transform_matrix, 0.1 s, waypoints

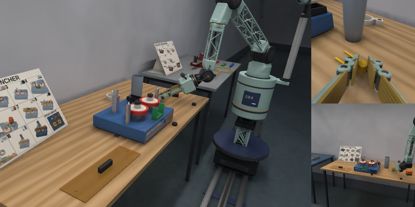R 743 -527 24, 42 -74 -52, -87 -49 0, 23. Base. Camera 2154 94 570, -85 -39 -36, -45 89 9
matrix: 0.257 -0.872 0.416 0.743 -0.455 -0.489 -0.744 -0.527 0.852 0.002 -0.523 0.024; gripper: 0.023
base: 0.000 0.000 0.000

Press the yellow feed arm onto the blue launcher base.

matrix: 0.266 -0.870 0.416 0.742 -0.458 -0.494 -0.740 -0.527 0.848 0.006 -0.529 0.023; gripper: 0.001
